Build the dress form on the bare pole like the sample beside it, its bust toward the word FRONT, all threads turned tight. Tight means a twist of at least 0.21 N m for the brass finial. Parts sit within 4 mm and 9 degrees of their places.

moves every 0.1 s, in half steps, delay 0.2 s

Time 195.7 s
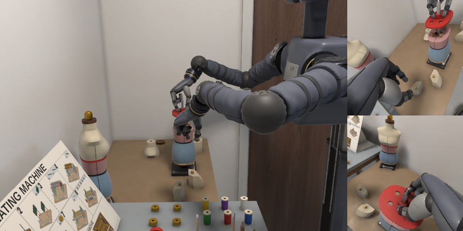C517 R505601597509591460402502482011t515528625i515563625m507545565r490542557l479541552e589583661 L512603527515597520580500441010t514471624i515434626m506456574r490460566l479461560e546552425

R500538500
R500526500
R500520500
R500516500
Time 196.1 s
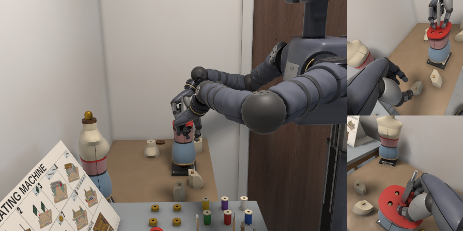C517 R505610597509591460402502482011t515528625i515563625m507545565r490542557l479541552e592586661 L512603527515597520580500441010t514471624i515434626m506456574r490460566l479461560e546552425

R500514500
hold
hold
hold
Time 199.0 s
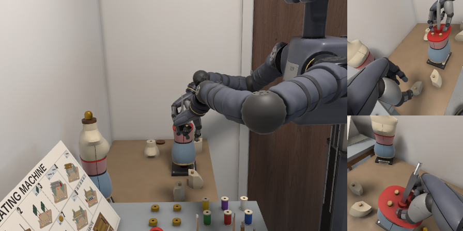C517 R505613597506591459401502489020t515522625i515571625m506543574r490540566l479539559e594587661 L512603527515597520580500441010t514471624i515434626m506456574r490460566l479461560e546552425

R498426512504502501500t501505499i501495499 L499498445
R502406502508506501500t500504500i500496500 L500498436e546488454
R504396488508508501500t500505499i500495499 L500500439e544486459
R505396478508506501500t499500500i500500501 L499500449
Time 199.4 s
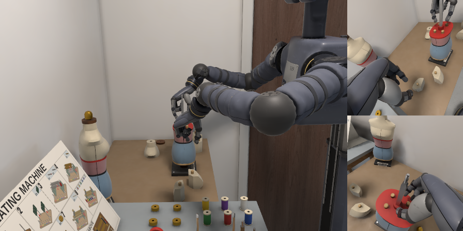C517 R505601600505592461401502490015t515526624i515568625m506543574r490540566l479539559e590581663 L511603518515597520581500441010t514471624i515435626m506456574r490460566l479461560e553550417

R506400472510506501500 L497500463
R506402467510508499500t500498500i500502500 L497500475
R508404457510508499500 L500500486
R509414443510506501500
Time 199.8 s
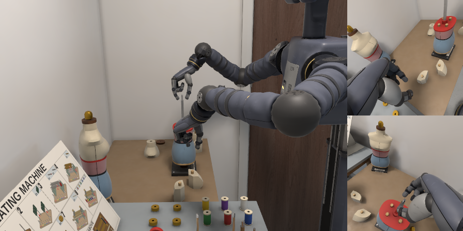C517 R506578595502595468400501496014t515527624i515567626m506543574r490540566l479539559e575575659 L511603508515597521580500441010t514471624i515434626m506456574r490460566l479461560e560549412

R514440423508506501500e417446459
R516474411508508499500e432434467
R515522417510508499500e453450476
R513564431510506499500e469490474
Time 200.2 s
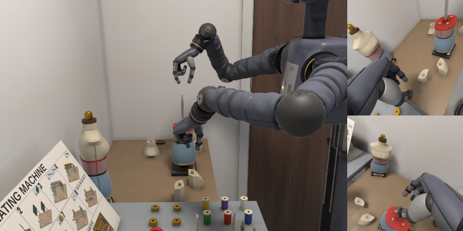C517 R509563581500597474400501502014t515526624i515567625m506543574r490540566l479539559e557564651 L511603507515597520580500441010t514471624i515434626m506456574r490460566l479461560e560549412

R510588451508506499500 L500500502
R506598467508506501500
R505602478508508501500
R504604482508508499500
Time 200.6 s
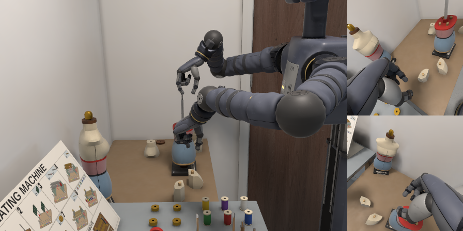C517 R511577568500598482400501507015t515526624i515567625m506543574r490540566l479539559e552567645 L511603507515597520580500441010t514471624i515434626m506456574r490460566l479461560e560549412

R504604482508506499500
R504604482510506499500e507544481
R502604484510508499500e505542478
R502602482508508499500e505544474
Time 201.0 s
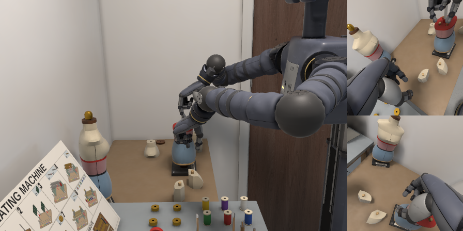C517 R512600564499599488401501513015t515526624i515567625m506543574r490540566l479539559e554578642 L511603507515597520580500441010t514471624i515434626m506456574r490460566l479461560e560549412

R504600484508508499500e507544475
R504596486508506499500e510542473
R502584488508506499500e509536477
R501568492506506499500e507528479
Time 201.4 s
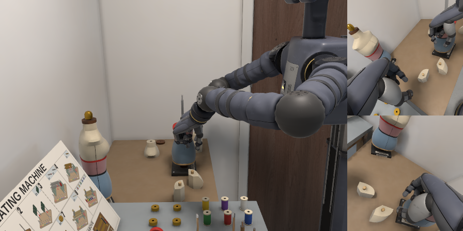C517 R512623561500600495402501519015t515526624i515567625m506543574r490540566l479539559e555587636 L511603507515597520580500441010t514471624i515434626m506456574r490460566l479461560e560549412

R501550494504504501500e506520487
R502534498504502501500e503512492
R502516498
R500504500
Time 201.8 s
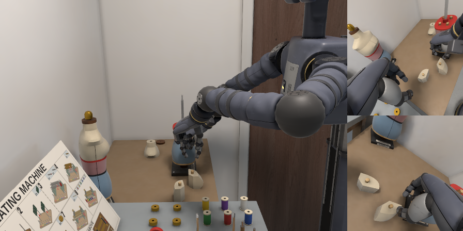C517 R513637559500600500402500522015t515526624i515567625m506543574r490540566l479539559e557592633 L511603507515597520580500441010t514471624i515435626m506456574r490460566l479461560e560549412

hold
hold
R500520500
R500542500t500502500i500498500
R502550500t500503500
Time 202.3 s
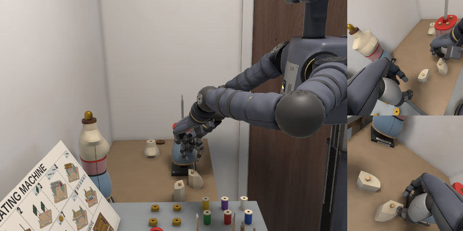C517 R512638559500600500402500522015t515526624i515567625m506543574r490540566l479539559e557593632 L511603507515597520580500441010t514471624i515434626m506456574r490460566l479461560e560549412

R500548500t500502500
R502538500t500503500i500498500
R502526500t500500501i500499500
Rt500503499i500497499r500500499
